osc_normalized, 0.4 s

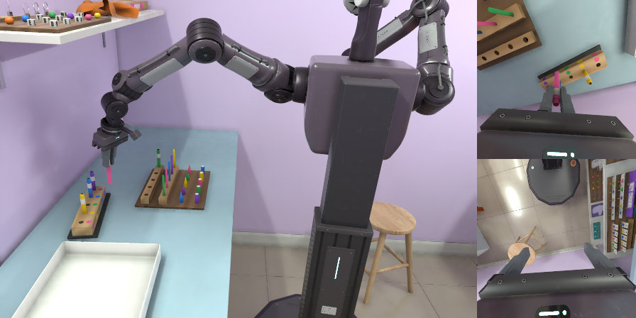R 375 -4 243, 0 0 -100, 0 100 0, 110. L -56 765 195, 8 23 -97, -95 30 -1, 13. Base. Camera -1087 207 730, 90 11 -42, 14 -99 5

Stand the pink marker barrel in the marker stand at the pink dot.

[0.000, 0.000, 0.000, 0.000, 0.000, 0.000, -1.00, -0.552, 0.151, -0.070, -0.008, 0.007, 0.437, 0.83, 0.000, 0.000, 0.000]
